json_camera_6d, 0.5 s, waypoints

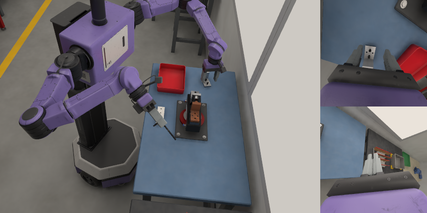R 6 60 1016, 61 78 14, 16 5 -99, 4. L 268 -151 1524, -7 68 73, -98 10 -19, 62. Base. Camera 1980, 7 -64 -76
{"right": {"position": [0.006, 0.060, 1.016], "rotation": [0.776, -0.623, 0.097, 0.164, 0.052, -0.985], "gripper": 0.004}, "left": {"position": [0.268, -0.151, 1.524], "rotation": [0.204, 0.726, -0.657, -0.976, 0.101, -0.191], "gripper": 0.062}, "base": [0.000, 0.000, 0.000]}

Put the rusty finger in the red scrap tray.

{"right": {"position": [0.006, 0.060, 1.016], "rotation": [0.776, -0.624, 0.096, 0.164, 0.052, -0.985], "gripper": 0.000}, "left": {"position": [0.212, -0.100, 1.336], "rotation": [0.081, 0.336, -0.938, -0.992, -0.060, -0.107], "gripper": 0.062}, "base": [0.000, 0.000, 0.000]}
